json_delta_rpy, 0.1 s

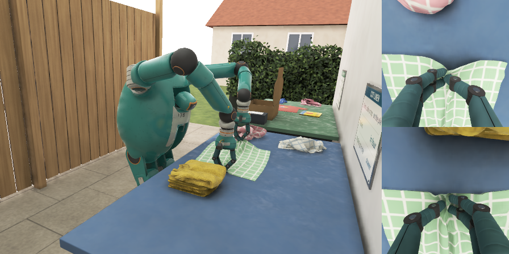R 434 -164 838, 1 1 -100, -100 -5 -1, 3, tips 0 -8 146, 12 13 147, -12 11 147. L 406 168 878, 2 1 -100, 100 4 2, 0, tips 0 5 146, 12 -5 146, -12 -7 147. Base. Camera 761 -1164 1290, -43 87 -26, 89 45 4

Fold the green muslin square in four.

{"right": {"grip": 0.00, "index": {"index_x": 0.0, "index_y": -2.3, "index_z": 0.3}, "middle": {"middle_x": 0.0, "middle_y": -2.6, "middle_z": 0.4}}}
